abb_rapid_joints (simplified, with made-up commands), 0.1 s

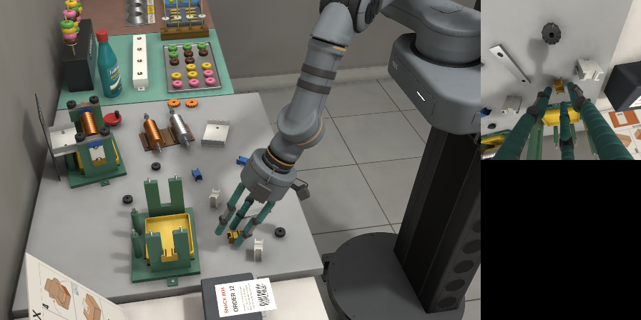R joints 71 -115 76 76 -77 21 72, 555 159 30, 46 3 -89, -51 83 -24, 40. Torso joints 807. Base. Camera 649 866 821, -12 -76 -64, -99 16 0
MoveAbsJ [70.6,-114.9,76.1,76.3,-77.4,21.4,72.0], v10, fine, tool0;
g_MoveTo 40.0;
Set_torso [807.2];
Set_base [0.0,0.0,0.0];

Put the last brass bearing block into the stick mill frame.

MoveAbsJ [71.2,-115.3,77.4,75.0,-78.0,21.2,72.5], v60, fine, tool0;
